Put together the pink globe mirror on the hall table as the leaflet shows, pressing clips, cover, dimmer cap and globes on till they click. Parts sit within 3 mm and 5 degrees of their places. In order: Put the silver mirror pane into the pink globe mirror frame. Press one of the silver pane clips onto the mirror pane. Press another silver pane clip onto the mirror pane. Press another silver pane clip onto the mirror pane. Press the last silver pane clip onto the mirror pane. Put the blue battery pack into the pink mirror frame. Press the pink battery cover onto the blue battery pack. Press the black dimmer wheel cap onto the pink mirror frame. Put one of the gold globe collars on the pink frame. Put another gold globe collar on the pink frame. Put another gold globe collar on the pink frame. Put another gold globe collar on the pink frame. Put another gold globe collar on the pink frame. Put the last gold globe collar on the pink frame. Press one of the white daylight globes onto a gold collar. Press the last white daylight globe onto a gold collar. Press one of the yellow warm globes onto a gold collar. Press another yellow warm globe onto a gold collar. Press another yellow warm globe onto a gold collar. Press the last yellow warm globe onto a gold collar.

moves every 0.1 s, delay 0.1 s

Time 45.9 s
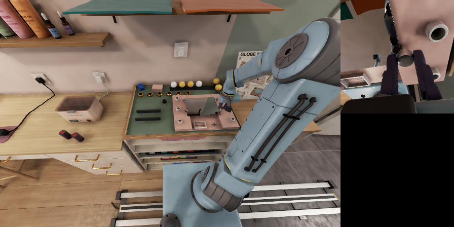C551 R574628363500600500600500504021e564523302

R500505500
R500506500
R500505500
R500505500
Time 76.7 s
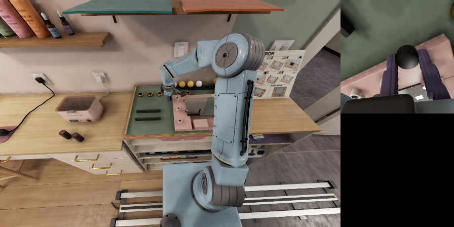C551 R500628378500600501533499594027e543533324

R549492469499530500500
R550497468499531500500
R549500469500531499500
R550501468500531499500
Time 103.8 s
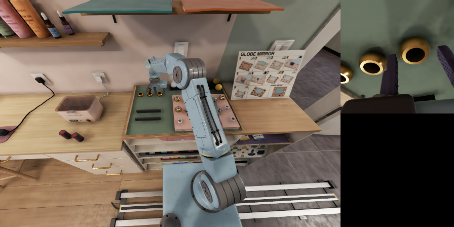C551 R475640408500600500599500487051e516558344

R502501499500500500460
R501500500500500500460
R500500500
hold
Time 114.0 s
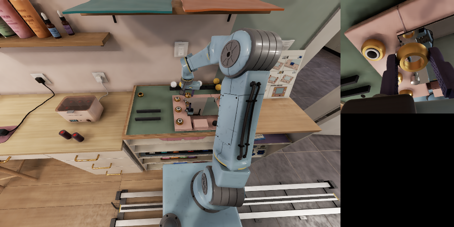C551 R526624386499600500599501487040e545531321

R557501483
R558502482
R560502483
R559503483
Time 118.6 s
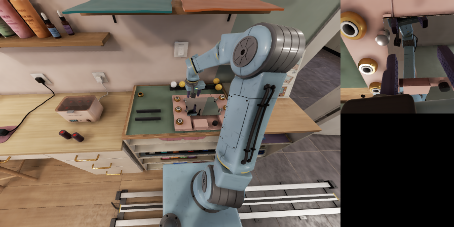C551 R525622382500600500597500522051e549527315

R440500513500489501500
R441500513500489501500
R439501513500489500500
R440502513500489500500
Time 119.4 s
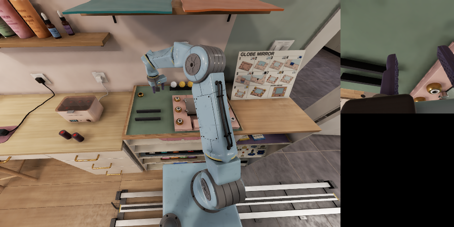C551 R472624394500600500584500554051e524544334

R442510514500490500500
R447513512500491501500
R460516509500494501500
R475517506500496500500
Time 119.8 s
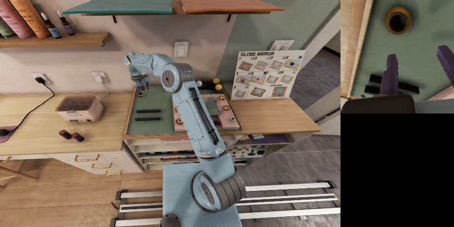C551 R448629399500600500575500566051e506560341

R489510504
hold
hold
hold
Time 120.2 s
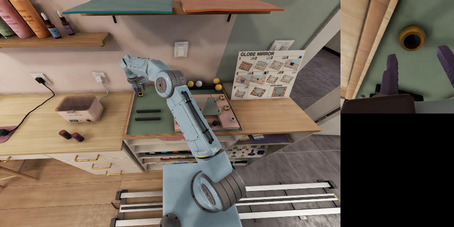C551 R443632400501600500574500568051e499568343

R498509502
R496517504
R497521503500500501500
R499517501500500501460
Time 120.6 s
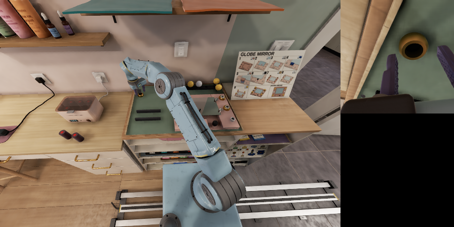C551 R442637401500600500574500568051e499571343

R501510501500500500460
R502504502501500500460
R502500502501500500460
hold
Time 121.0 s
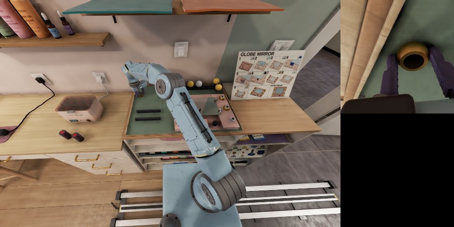C551 R443641402500600500574500568041e499572345

hold
hold
R507489497500501500500
R516478493500503500500e518477496
R531473487500504500500
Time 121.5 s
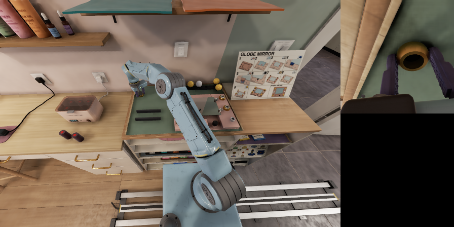C551 R444639401500600500574500567040e500570344

R543476482499506500500
R550479479500507500500
R553484478500508499500
R553489478499508499500
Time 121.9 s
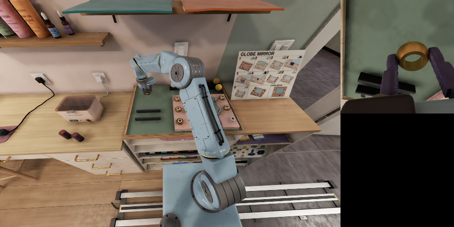C551 R461629394499600501580500560040e516552338

R554493478499508500500
R556495478500508500500
R555496478500508499500
R555498478499508499500
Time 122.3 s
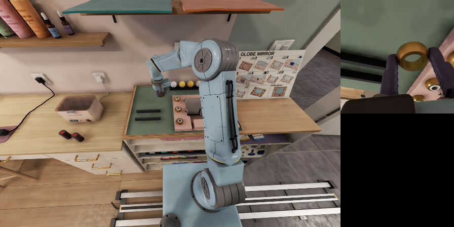C551 R485625385499600500587500550040e531537328

R556498478499509500500
R555499479500509500500
R555500478500508499500
R554500478500508499500
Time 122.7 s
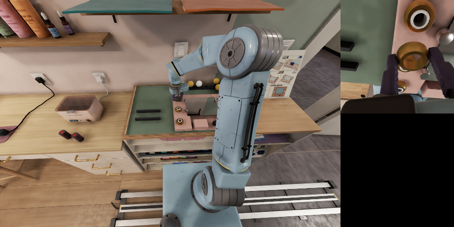C551 R509624375499600500593501537040e543528315

R556500478500509500500
R555501479499508500500
R555502479499508499500
R555502479500508499500
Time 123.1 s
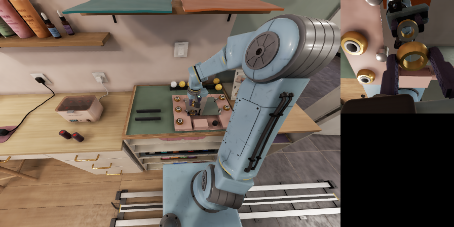C551 R534624365499600500597501525040e550522303

R556501478500508500500
R555502478500507500500e515495483
R555503478500507500500
R553504479500506500500
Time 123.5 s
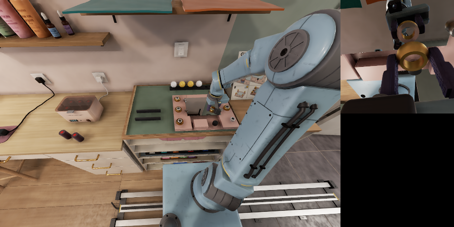C551 R561625354499600500599501512040e557519293

R551504480500505499500
R542504484499504499500
R531503488499503500500
R515502494
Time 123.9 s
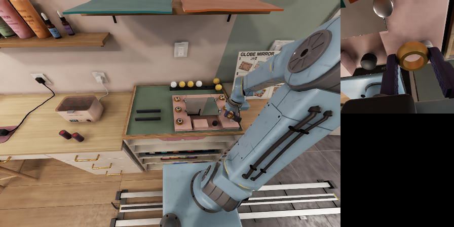C551 R580627347500600500600500505040e561519291

hold
hold
hold
hold
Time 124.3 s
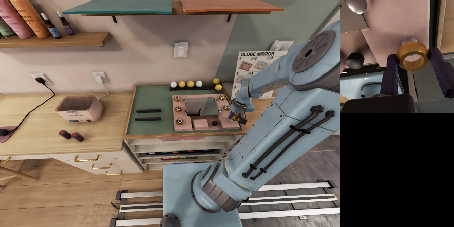C551 R584627345500600500600500504040e563519291

R500502500
R500504500501500499500
R500506500
R499506500
R500506500
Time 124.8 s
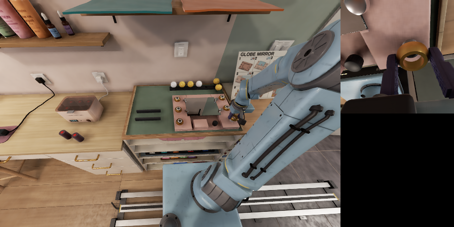C551 R583629345500600500600500505040e563520291

R500505500
R500506500
R500506500
R500505500
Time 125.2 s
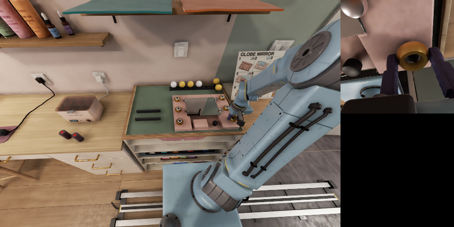C551 R583632345500600500600500504040e564520293

R500505500
R500505500
hold
R500501500
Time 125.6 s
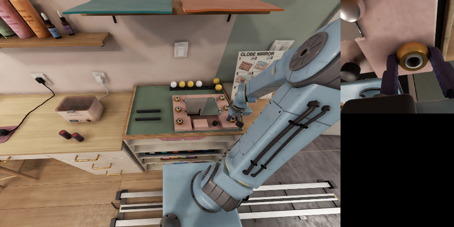C551 R583634345500600500600500504040e565521294

hold
hold
R500501500500500500515
R500501500500500500506
hold
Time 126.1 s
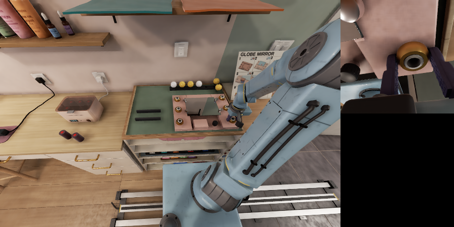C551 R583634345501600500600499504043e565521295

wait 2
R499499500
R497494501
R496484505500499500500
R494475513500497500507
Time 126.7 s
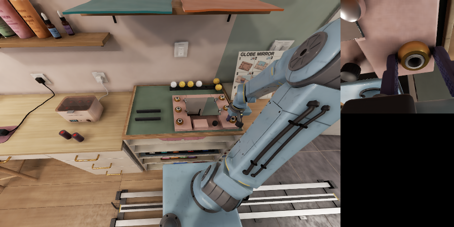C551 R583633345501600500600499504047e564521294

R487472527500494501500
R480474541500492501500
R477483548499490500500
R476490551500489500500
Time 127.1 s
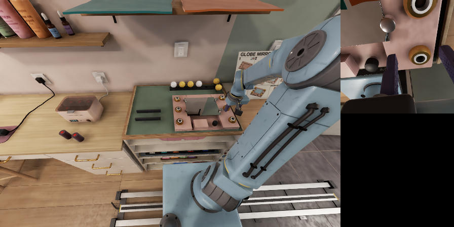C551 R578622357500600501599500512054e561520294

R476494553500489500500
R476497553500489500500
R476499552501489501500e505520538
R476500551501489501500e504523538
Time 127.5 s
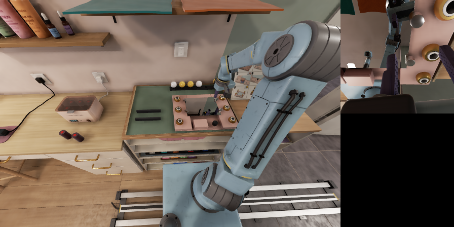C551 R567619380501600500596500529054e563526309

R476502551500489500500
R475503552500489500500
R477504550501491501500
R479505547501492501500
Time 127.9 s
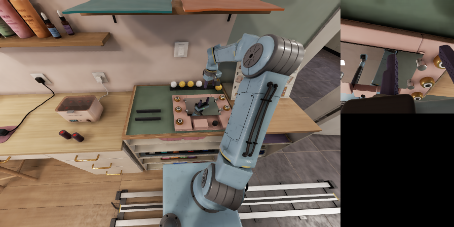C551 R555619405500600500588500547054e562541331

R484506537500495500500
R489505525500497500500
R495503511
R499501503
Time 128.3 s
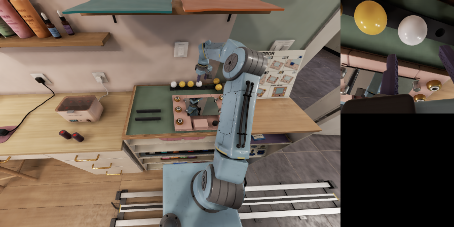C551 R549621419500600499585500553054e559549340

R501499500501500500500
hold
hold
hold
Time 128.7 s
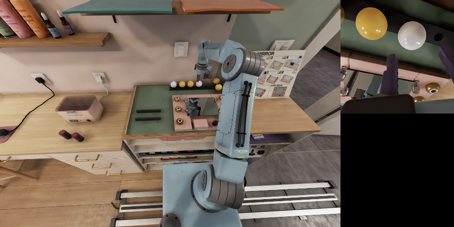C551 R548622420500600500584500554054e558550341

R498512503
R497524506
R497529506
R499524502
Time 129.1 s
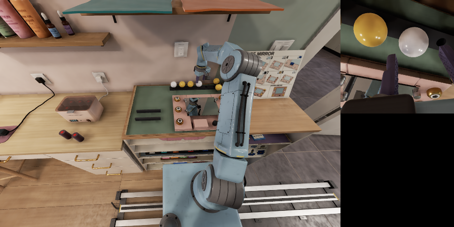C551 R548627421500600500584500554054e558552343

R501514501
R502506501
R502501501
hold
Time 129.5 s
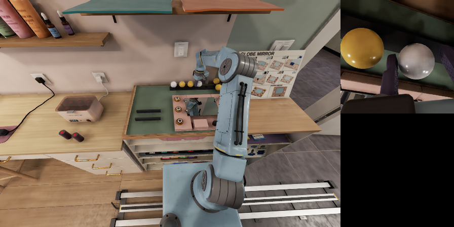C551 R548634422500600500584500554054e559555345

R500500500500500500460
R500500500500500500460
R500500500500500500460
R500500500500500500460
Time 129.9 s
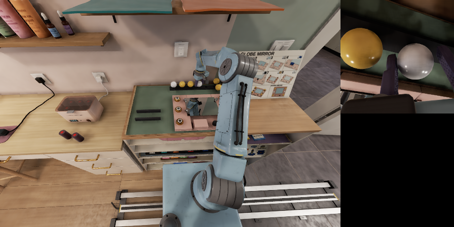C551 R548634422500600500584500554046e559555345

R500500500500500500490
R500500500500500500490
R500500500500500500490
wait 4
R501487498500501500500
R504474493500502500500
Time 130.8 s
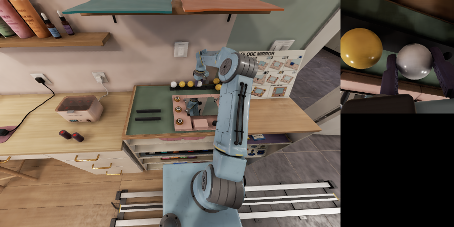C551 R548634422500600500584500554041e559555345

R512467481500505500500
R519469469500508500500
R525476460500511500500
R528485455499513500500
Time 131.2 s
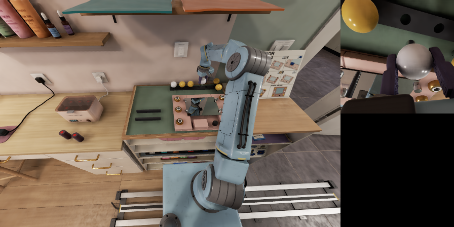C551 R553621414500600501588500547041e560545336

R529494455499514500500e511473463
R530497453499514499500e510475463
R529500453499514500500
R529502454499514500500
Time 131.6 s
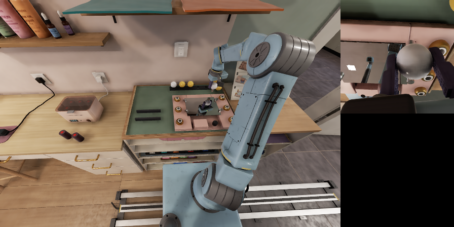C551 R567617391500600500597500525041e565530315

R529504455500512500500
R527506458500510500500
R521506466500508500500
R515505476499505499500
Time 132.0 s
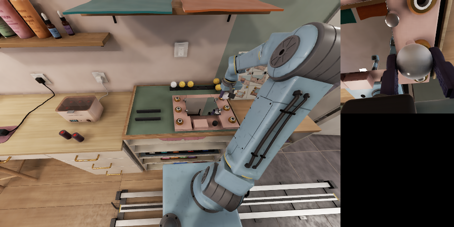C551 R578619374500600501600500509041e566525305

R508503488499502499500
hold
R500500500
hold
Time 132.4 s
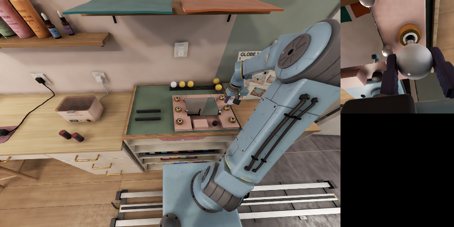C551 R582620368500600500600500504041e566524302

hold
R501502500
R501504500501500500500
R501506500
R500506500
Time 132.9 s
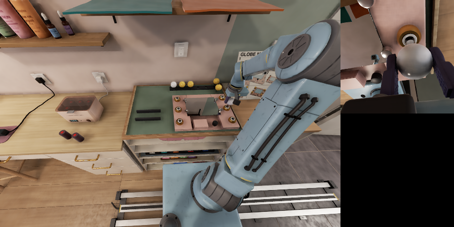C551 R582622368500600501600500504041e566524302

R500506501
R500506500
R500505500
R500505500
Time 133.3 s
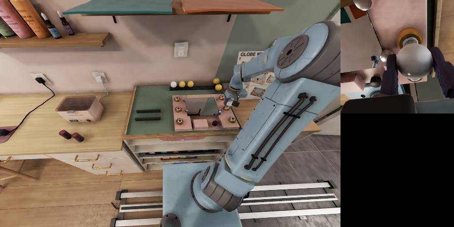C551 R582624368500600501600500504041e567524303

R500506500
R500506500
R500505500
R500505500
